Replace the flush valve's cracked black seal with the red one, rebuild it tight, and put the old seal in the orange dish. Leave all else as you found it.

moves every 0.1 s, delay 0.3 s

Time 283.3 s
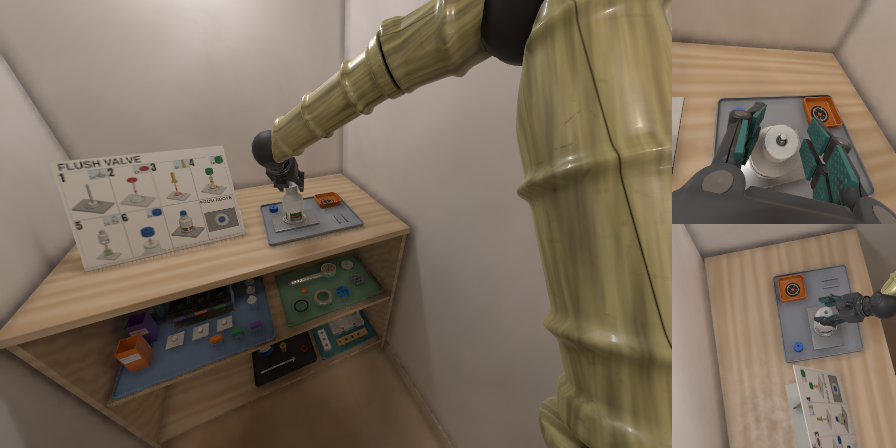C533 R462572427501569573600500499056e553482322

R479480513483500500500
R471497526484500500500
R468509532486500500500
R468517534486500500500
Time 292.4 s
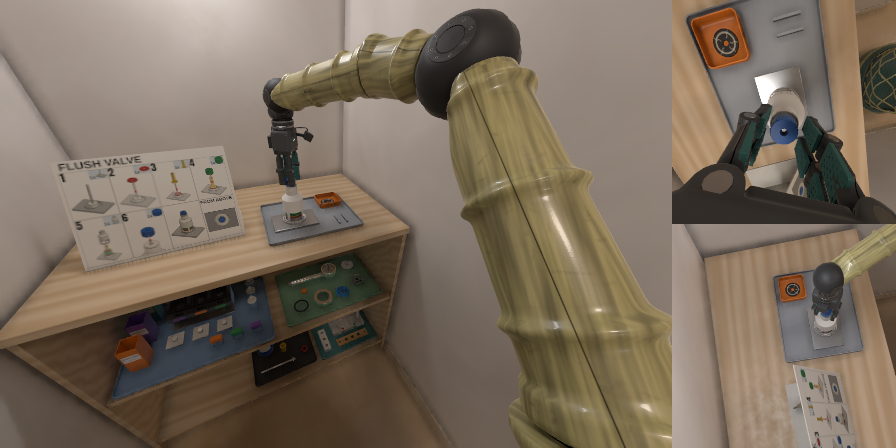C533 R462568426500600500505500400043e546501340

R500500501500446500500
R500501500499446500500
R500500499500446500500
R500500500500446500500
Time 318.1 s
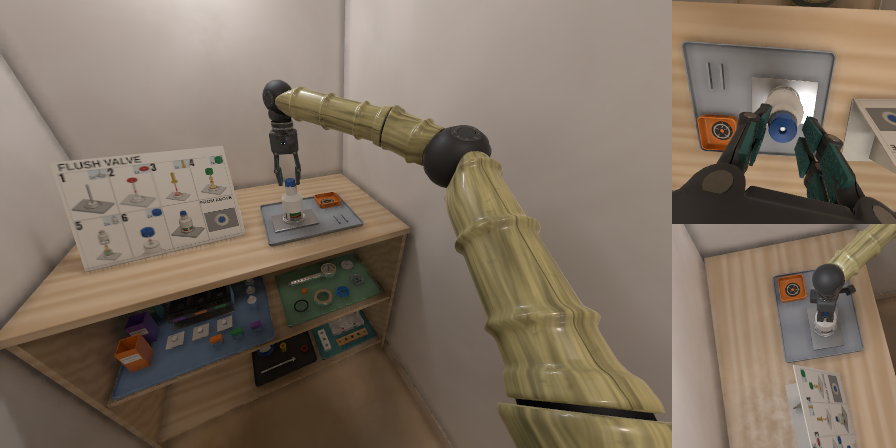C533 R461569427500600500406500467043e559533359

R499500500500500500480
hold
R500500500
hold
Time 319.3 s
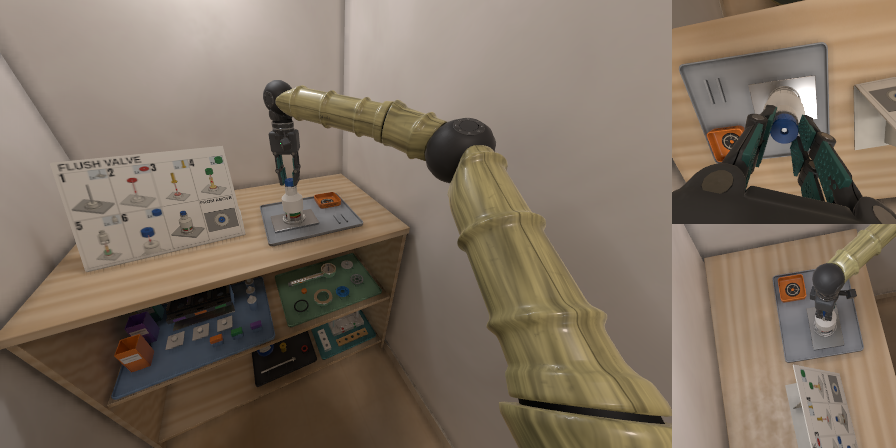C533 R462569427500600500403500524031e558528357

R498501500500553501500
R497501500500553500500
R497501500501553500500
R497501500501554500500
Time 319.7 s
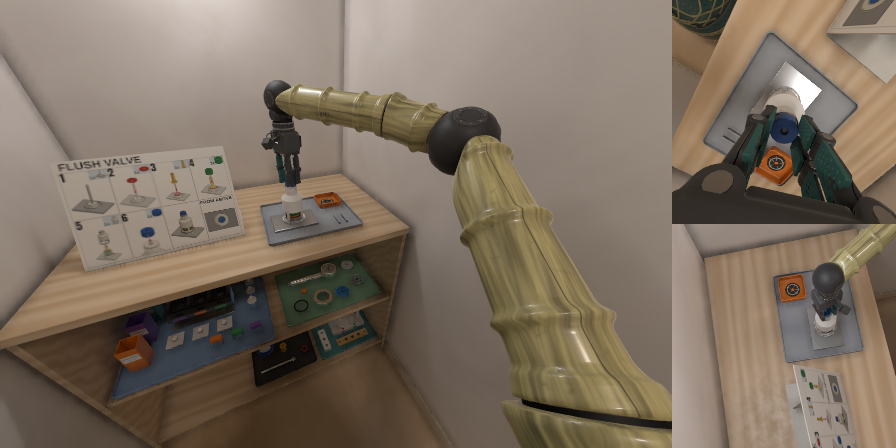C533 R462569427500600499449500586031e557523354

R497501500501554501500
R498501501501553501490
R498501501501553501500
R498501501501553500500
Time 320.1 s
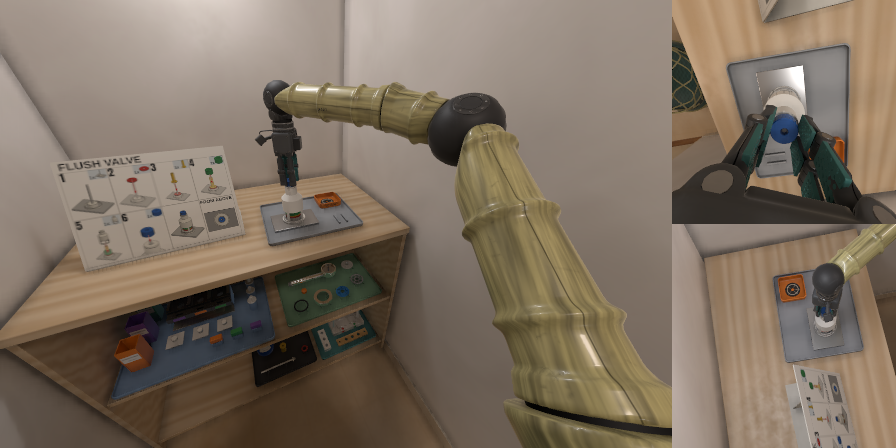C533 R462569426501600499516501599031e556519352

R498501501501554500500
R498501501501555500500e491483490
R498501501501556500500
R498501501501557500500
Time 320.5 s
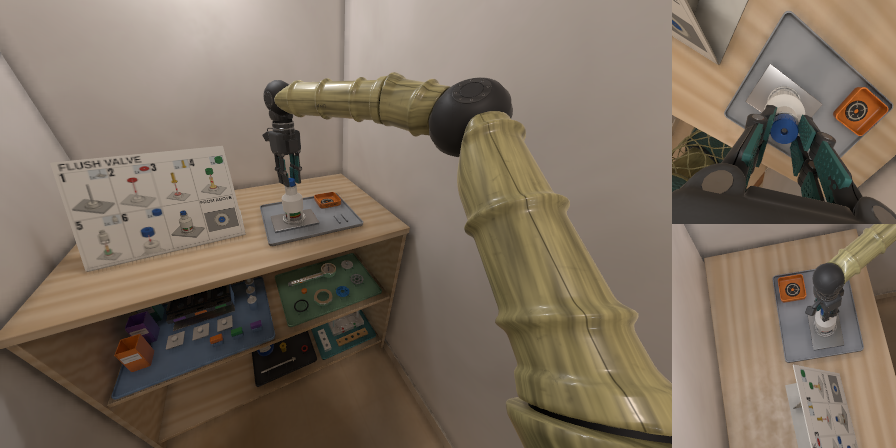C533 R462569426500600499586500550031e553513349

R499501501501556500500
R499501501501556500500
R499501501501556500500
R499501501501554500500e485485487
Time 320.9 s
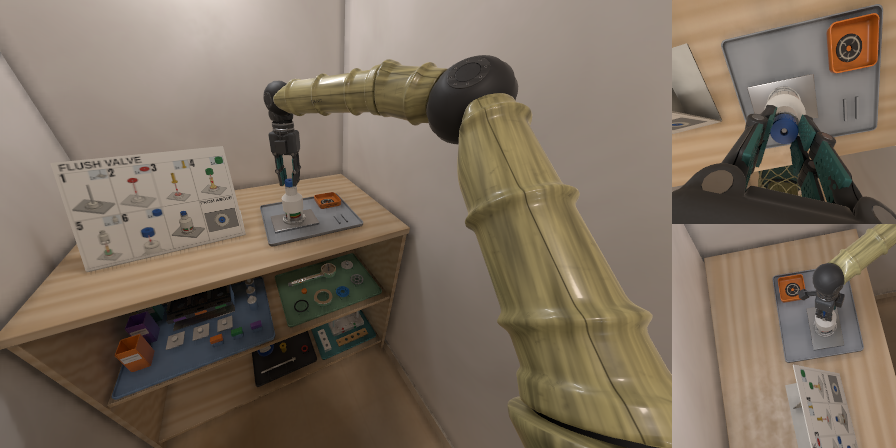C533 R461569426500600500598500480031e551508345

R499501501501543500500
R500501501501533500500e495495496
R500501501501528500500e500499500
R500501500501527500500e504502502
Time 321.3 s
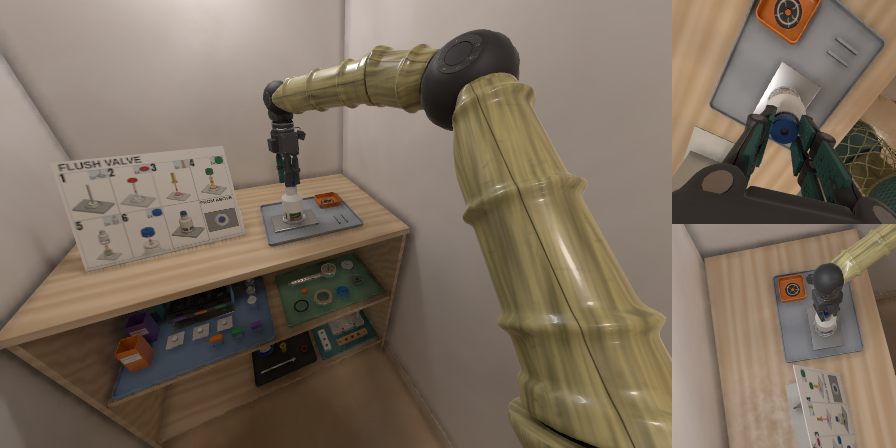C533 R461569426500600500549500413031e544501340

R500501500500527500500
R499501500500525500500
R499501500500516500500
R499501500501507500500
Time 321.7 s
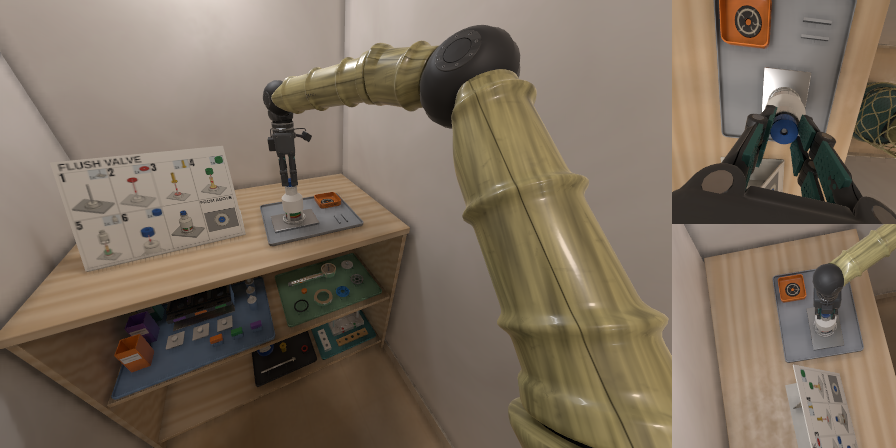C533 R461569426500600500510500401031e545501340

hold
hold
R499501500500501500540
hold
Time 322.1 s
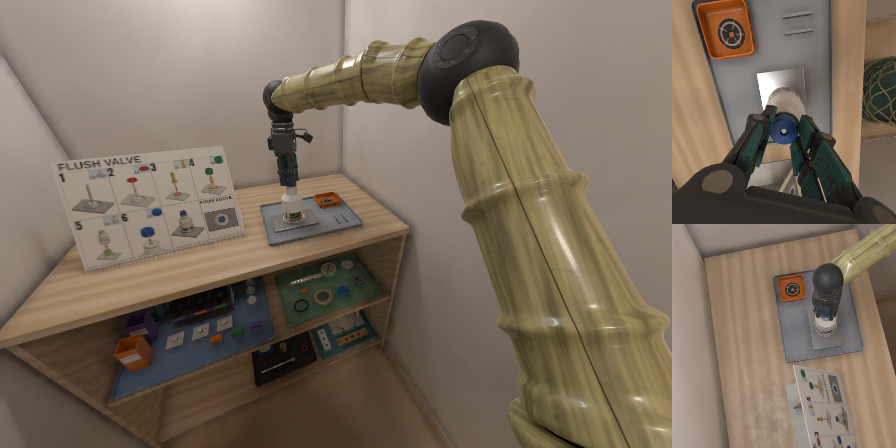C533 R461569426500600500496500400030e543500339

hold
hold
R501497500
R500488500
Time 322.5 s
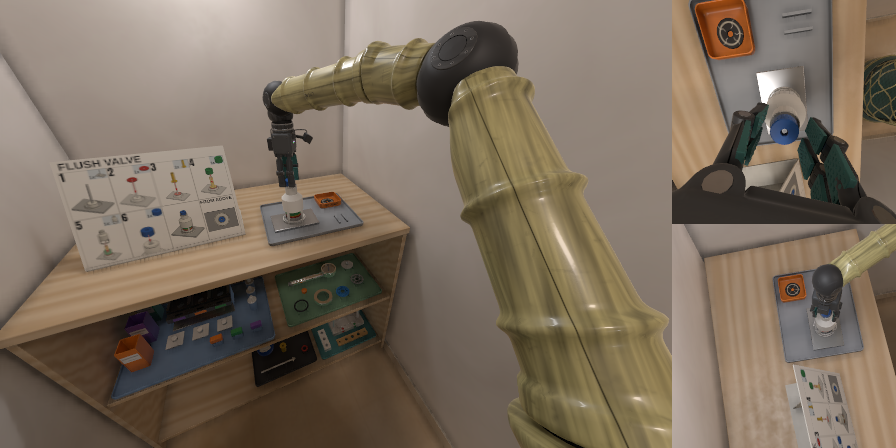C533 R461570426500600500496500400071e543500339

R500477499501499500500
R502470494506496502500
R505471489510493503500
R508476486513491504500
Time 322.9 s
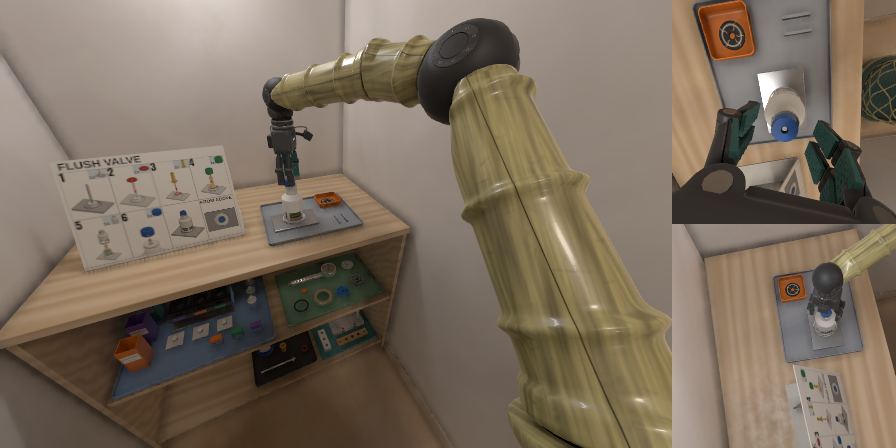C533 R461565426500600500496500400071e543499338

R508482485515491504500
R507486485515490504500
R507485484515490504500
R507485484515490504500
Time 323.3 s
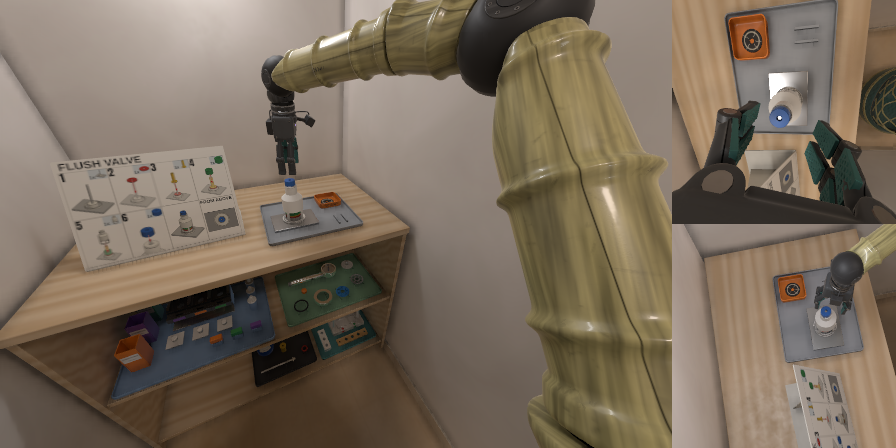C533 R464555421494598518507519402071e555487328

R507486484515490504500
R507486485514490504500
R507487486513491504500
R506490489510493503500
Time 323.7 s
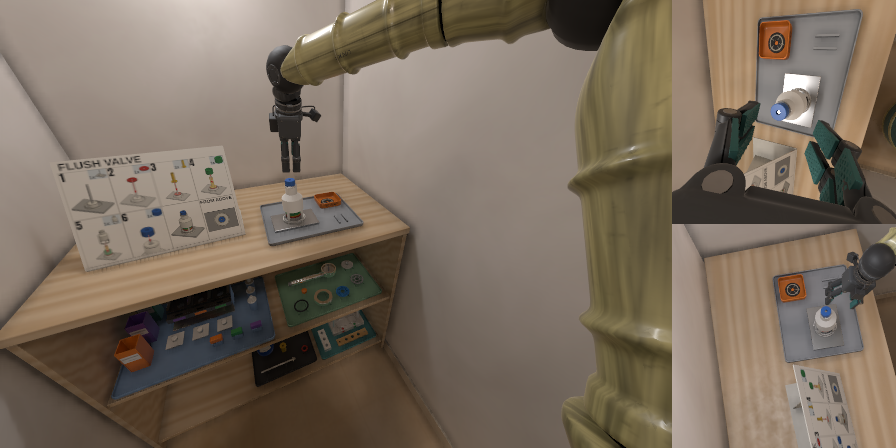C533 R467549415484591539520541411071e568478317

R503493492507495502500
R501497497
hold
hold
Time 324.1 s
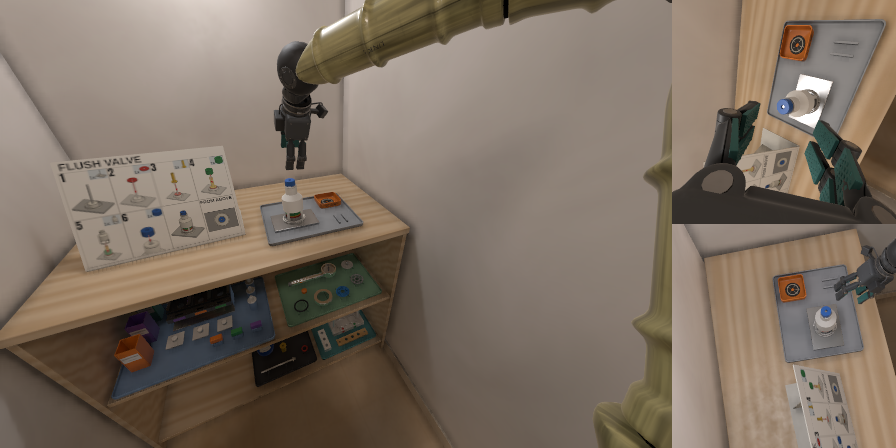C533 R469544410475583550527556421071e577474309

hold
hold
hold
hold
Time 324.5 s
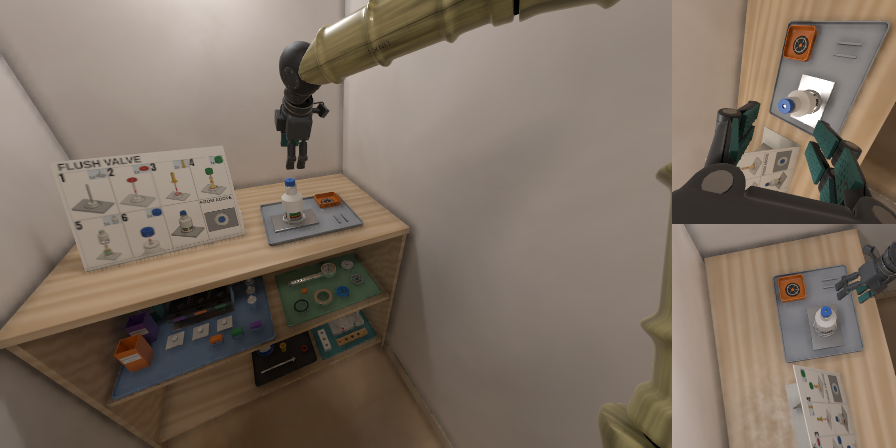C533 R470544410475582551527556422071e578474308

hold
hold
hold
hold
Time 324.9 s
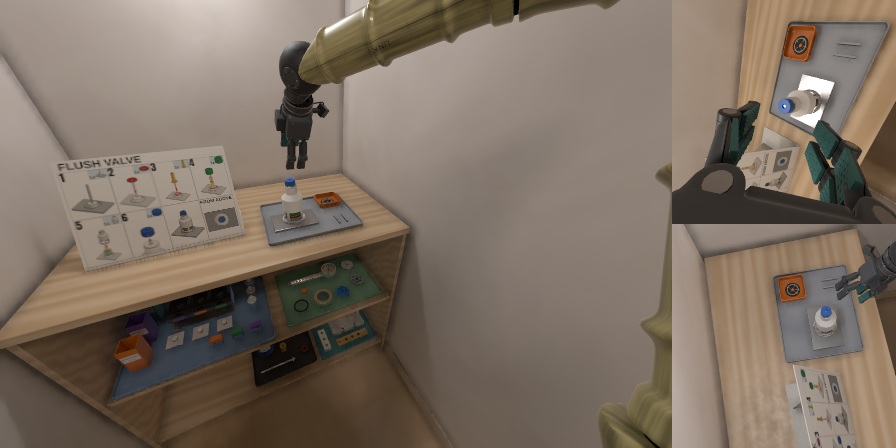C533 R470544410475583551527556422071e578474308

hold
hold
hold
hold
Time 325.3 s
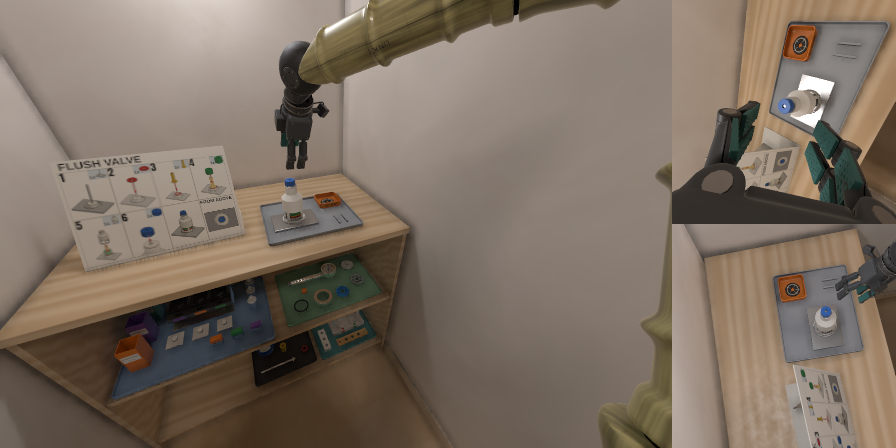C533 R470544410475583551527556422071e578474308

done
